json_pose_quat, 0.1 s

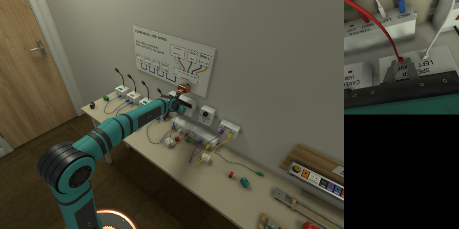R 828 204 178, 72 13 -68, -19 98 -1, 26. Base. Camera 180 -367 880, 53 54 -65, 74 -67 5
{"arm": {"position": [0.828, 0.204, 0.178], "rotation": [0.397, -0.088, 0.913, 0.034], "gripper": 0.026}, "base": [0.000, 0.000, 0.000]}

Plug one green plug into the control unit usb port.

{"arm": {"position": [0.819, 0.201, 0.187]}}
